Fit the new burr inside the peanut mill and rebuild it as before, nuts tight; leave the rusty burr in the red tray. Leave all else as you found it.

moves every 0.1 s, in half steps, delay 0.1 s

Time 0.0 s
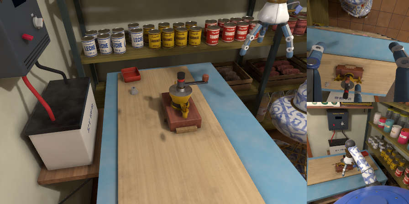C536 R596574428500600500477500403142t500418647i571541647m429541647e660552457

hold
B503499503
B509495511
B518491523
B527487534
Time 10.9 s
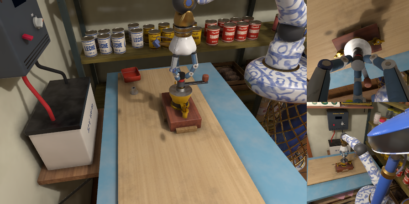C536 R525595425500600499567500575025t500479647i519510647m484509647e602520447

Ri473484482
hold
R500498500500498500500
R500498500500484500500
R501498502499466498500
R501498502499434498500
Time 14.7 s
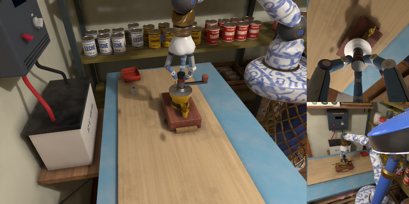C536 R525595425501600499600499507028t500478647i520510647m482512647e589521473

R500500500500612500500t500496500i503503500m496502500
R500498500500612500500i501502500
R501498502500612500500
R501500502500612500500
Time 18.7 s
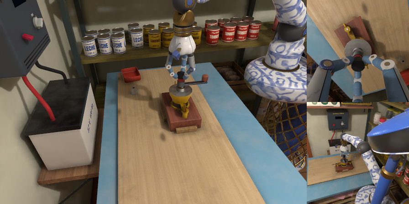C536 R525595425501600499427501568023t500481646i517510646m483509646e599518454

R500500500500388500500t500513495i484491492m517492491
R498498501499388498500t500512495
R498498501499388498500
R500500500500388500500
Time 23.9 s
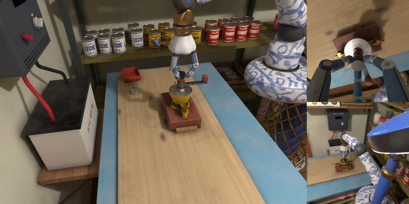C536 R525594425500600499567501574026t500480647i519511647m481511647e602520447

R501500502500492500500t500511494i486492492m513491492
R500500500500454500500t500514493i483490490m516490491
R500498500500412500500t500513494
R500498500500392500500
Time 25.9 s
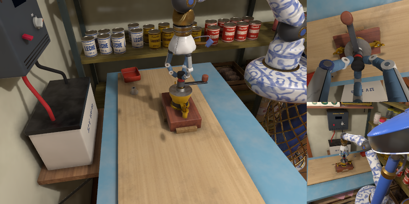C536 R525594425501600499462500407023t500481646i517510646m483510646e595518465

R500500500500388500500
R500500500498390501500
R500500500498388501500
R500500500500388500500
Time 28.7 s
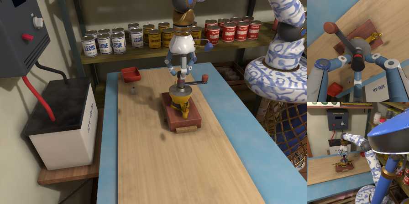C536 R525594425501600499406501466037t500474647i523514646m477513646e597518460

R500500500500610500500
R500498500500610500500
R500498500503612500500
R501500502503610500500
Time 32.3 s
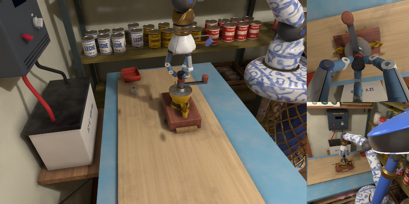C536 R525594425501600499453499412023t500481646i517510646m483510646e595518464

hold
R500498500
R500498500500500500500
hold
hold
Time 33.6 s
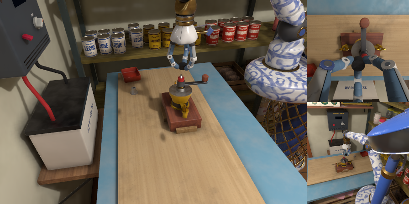C536 R528588434500600499462499408023t500481646i517510646m483510646e600512470

R527536580502500499500e529474527
R529546584i486489492m514492493
R527556580
R526564578
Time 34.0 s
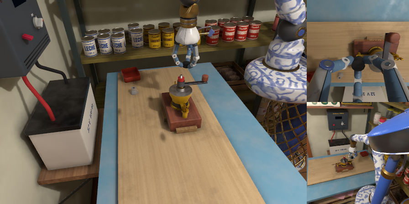C536 R534598451500600499462499408023t500481646i517510646m483510646e606507476

R524572572
R523580565
R519582552
R514582541
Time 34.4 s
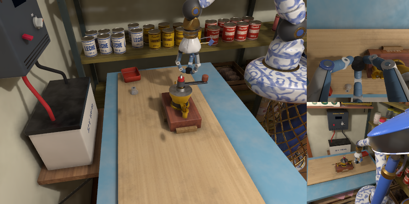C536 R538613464501600499462499408023t500481646i517510646m483510646e605507480

R511578530
R507572520
R505560512
R504552507
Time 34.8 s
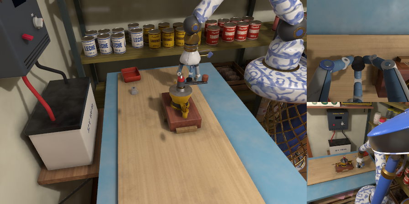C536 R541630470501600499462500408023t500481646i517510646m483510646e598512482

R501542504
R501534502
R500522500
R500514500t500510496i489493495m511493495
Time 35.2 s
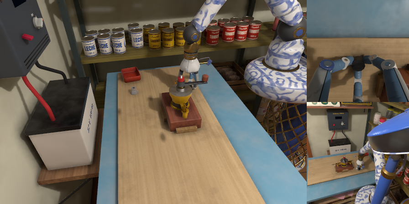C536 R541637470501600499461500408023t500481646i517510646m483510646e594515482

R500506500t500503499i496497499m504498499
Rt500499500i501500500m499500500
Rt500499500i501500500m499501500
R500500500t500498499i501501499m498501499
Rt500498499i502501499
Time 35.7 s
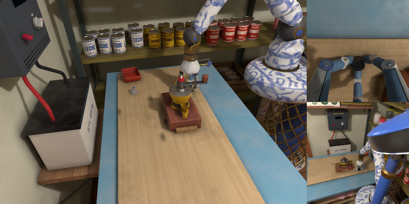C536 R541639470500600499461500408027t500479647i519511647m481511646e593516482

Rt500494500i505503500m495503500
hold
Ri503502501
R500498500t500498500
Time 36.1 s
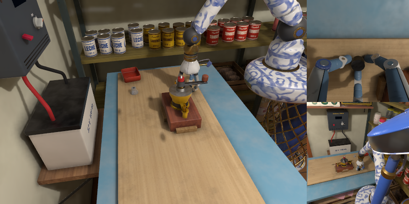C536 R541639470500600499461500408036t500475646i523513646m478513646e593516482

R500488500
R500474500t500501500i498499500m501499501
R499450498t500503499i496498498m502499499
R499426496t500507498i491495497m508495498
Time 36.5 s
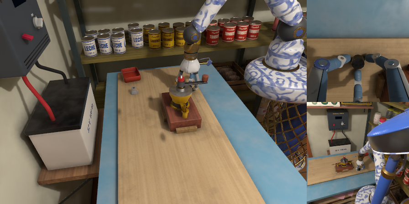C536 R541636470500600499461500408039t500473646i524514647m476514646e595515482

R497406487t500501500i498499500m502499500
R492400475t500504499i494496498m506496498
R484400461t500497502i504502502m497502502
R482404449t500498501m497502501
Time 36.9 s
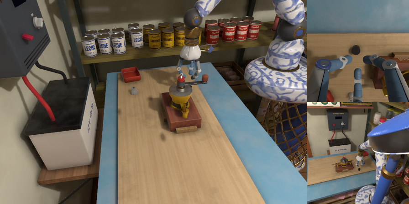C536 R539615466500600499462499408027t500478645i517510645m482511645e605507481

R479412436t500497501
R475418429
R471428419
R469438410
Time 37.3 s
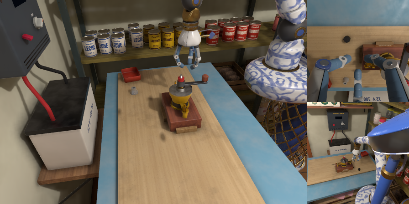C536 R536599455500600500462500408034t500475647i521512647m478513646e607506478

R468452406
R468462406
R472478413
R476494430
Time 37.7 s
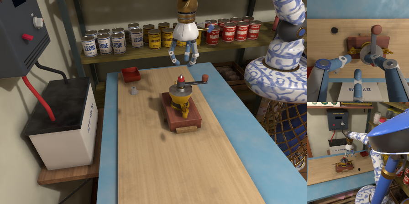C536 R528587434501600500462500408035t500475647i522512647m478513647e599513468

R485506455
R492512475
hold
R500504497
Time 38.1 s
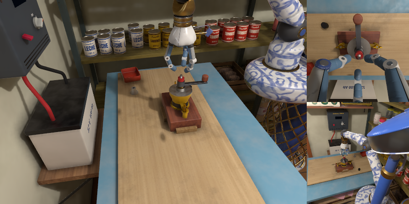C536 R525588426501600500462500408035t500475647i522512647m478513647e596517464

hold
R500500500
hold
R500506500
R502514499
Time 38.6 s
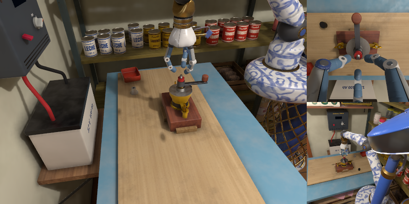C536 R525588425501600499462500408035t500475647i522512647m478513647e596517464

R502526499500498500500
R500534500
R500534500
R500528500t500503500i497498500m502499500
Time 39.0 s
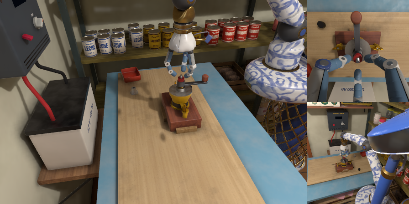C536 R526593425501600499463500407035t500475647i522512647m478513647e595518464

R500520500t500505500i495497500m504497500
R500510500t500505500
R500504500t500505500i495497500m504497500
Rt500505500i495497500m504498500
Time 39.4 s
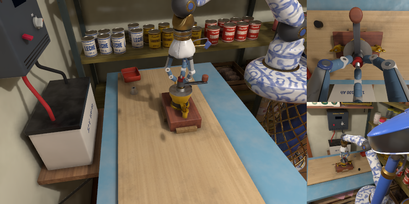C536 R525598425501600499463500407026t500479647i517510647m481511647e594519464

Rt500505500i495497500m504498500
Rt500501500i499499500m505498500
Rt500502499i496498498m503499499
Rt500506497i492495495m507496496
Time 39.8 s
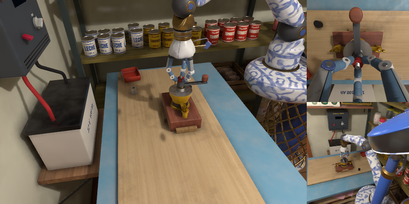C536 R525598425501600499463500407021t500482647i515509648m484509647e594519464

Rt500509496i488494494m509495495
Rt500507497i491495495m507496496
Ri492495496
R500494500
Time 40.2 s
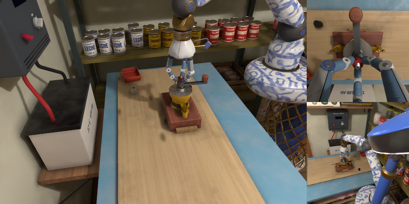C536 R525598425501600499463500407019t500483646i514509647m484509646e594519464

R500486500
R500474500
R500464500
R505460496
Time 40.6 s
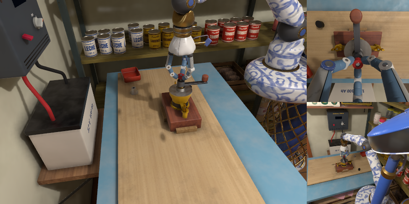C536 R525593425501600499463500407019t500483646i514508647m484509646e595518464

R511464488
R529478469
R546498452
R558520439
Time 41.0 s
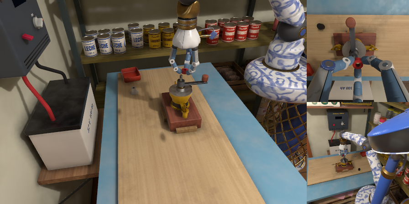C536 R530588421501600499463500407019t500483646i514508647m484509646e597516463

R563538432
R563554432
R560564434
R555574441t500507497i491493495m509495496
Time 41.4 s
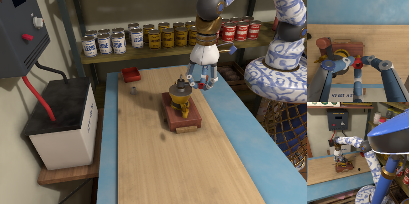C536 R543597406501600500463500407019t500483646i514508647m484509646e602514458

R550582445t500508496i489493494m510495495
R543586455t500509496
R536588463
R526584472m510494495
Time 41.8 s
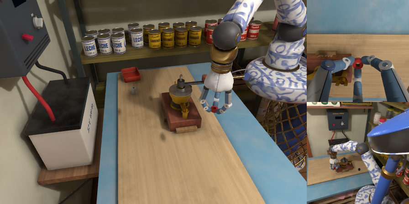C536 R552615396501600500462500407018t500483646i514508647m484509646e602518450

R517578483
R511568491498500501500
R506558495
R503546497
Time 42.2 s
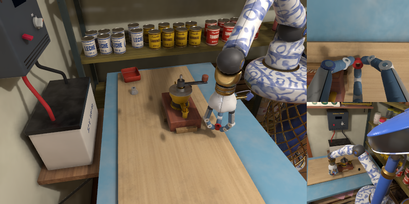C536 R556631392501600500462500407018t500483646i514508647m484509646e599524445

R502536499t500506498i492494496m507497497
R500524500
R500514500t500504498i494496497m505498498
R500506500t500502499i498499499m502499499
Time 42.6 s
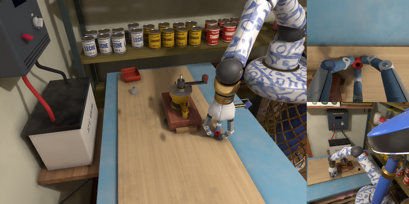C536 R556638392501600499462500407019t500483647i515508647m484509646e597528442

R500504500t500500499i500501500m499500500
Rt500499500i501501500
Rt500498500i502501500m498501500
Rt500498500i502502500m498501500
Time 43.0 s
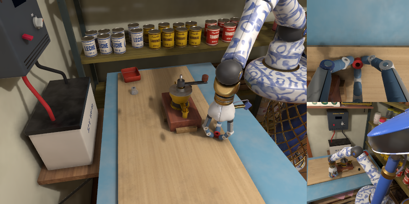C536 R556639392500600499462499407022t500481647i515509647m483509646e597528442

Rt500494500i507504500m495503500
Rt500493500i508505500
Rt500492500i508505500
R501498502i504502500
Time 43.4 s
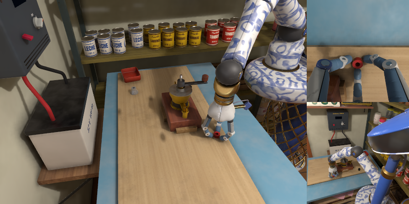C536 R556639391500600499462499407034t500475646i522513646m479512646e597528442

R501488502t500495500i502501500m497502500
R500474500t500499500m498502500
R498452501t500501500
R495430504
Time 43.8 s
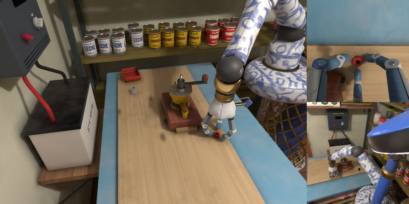C536 R556633392500600499462499407040t500471646i524514646m476513646e599525444

R491410511
R482400519500498500500
R473400529
R466404537
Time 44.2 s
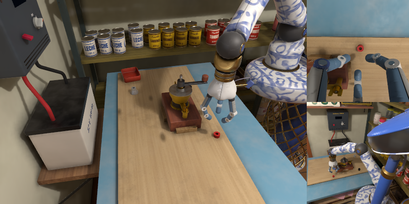C536 R552613396500600499463499407039t500473646i524514646m476514646e603517451

R457412545502498499500
R451418554
R444426560
R442438564
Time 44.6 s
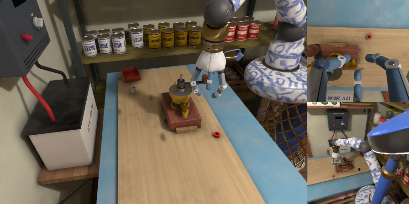C536 R542595407500600499464499407039t500473646i524514646m476514646e603514458

R439450567500498500500
R437460568
R442476561
R451490551
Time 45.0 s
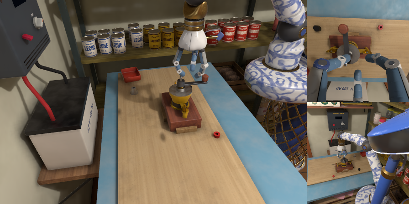C536 R531587419501600499465499406039t500473646i524514646m476514646e600515462

R468504533
R485510519
R495508507500498500500
hold
